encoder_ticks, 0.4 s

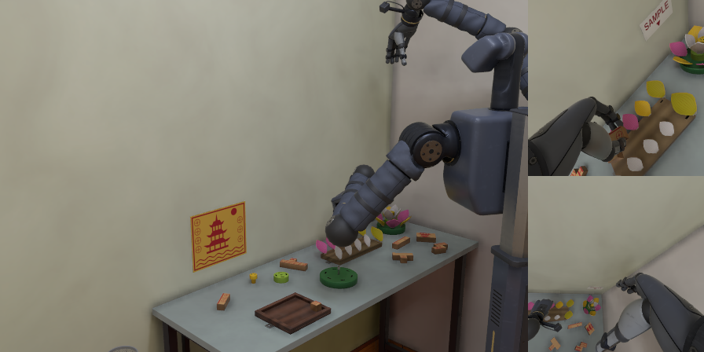R joints 144 -12 -88 50 -76 100 -117, 451 141 1380, 0 0 -100, 100 0 0, 96, tips 15 -12 123, 21 106 124, 4 106 125, -13 107 122, -28 104 102. L joints 8 40 -19 121 15 -85 49, 481 290 822, 0 0 -100, -96 -29 0, 18, tips 15 -29 124, 24 -62 125, 7 -62 125, -10 -42 56, -22 -42 51. Torso joints 679. Base. Camera -1357 952 1509, 95 -19 -26, -20 -98 -2
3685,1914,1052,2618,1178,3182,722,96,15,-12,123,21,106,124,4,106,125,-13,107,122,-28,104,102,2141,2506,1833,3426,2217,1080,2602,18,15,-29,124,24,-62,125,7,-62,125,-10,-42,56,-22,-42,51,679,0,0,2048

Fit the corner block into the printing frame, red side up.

3685,1914,1051,2618,1178,3182,721,96,15,-12,123,21,106,124,4,106,125,-13,107,122,-28,104,102,1787,2734,2094,3514,2458,1366,2439,3,17,-46,118,23,-53,123,6,-55,122,-11,-42,56,-22,-42,51,679,0,0,2048
